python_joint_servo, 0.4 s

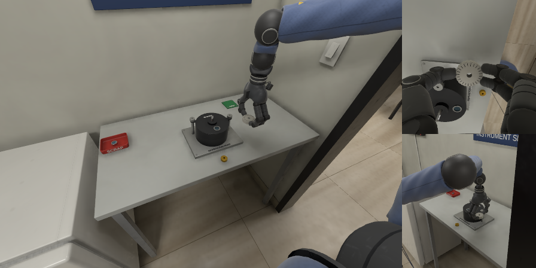R joints 132 53 -130 119 -75 18 -41, 647 -368 123, -1 -1 -100, -98 -19 1, 46, tips 0 -36 161, 15 32 160, -15 34 160. Torso joints 588. Base. Head -13 43. Camera 136 -26 569, 71 -17 -68, -23 -97 0
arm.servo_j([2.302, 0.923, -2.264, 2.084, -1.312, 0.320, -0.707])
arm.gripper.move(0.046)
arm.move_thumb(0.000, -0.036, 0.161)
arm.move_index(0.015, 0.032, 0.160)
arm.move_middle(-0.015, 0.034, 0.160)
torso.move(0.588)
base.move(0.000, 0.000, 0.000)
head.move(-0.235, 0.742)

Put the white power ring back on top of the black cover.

arm.servo_j([2.279, 0.751, -2.197, 2.039, -1.260, 0.393, -0.876])
arm.gripper.move(0.032)
arm.move_thumb(0.000, -0.026, 0.157)
arm.move_index(0.015, 0.026, 0.157)
arm.move_middle(-0.015, 0.026, 0.157)
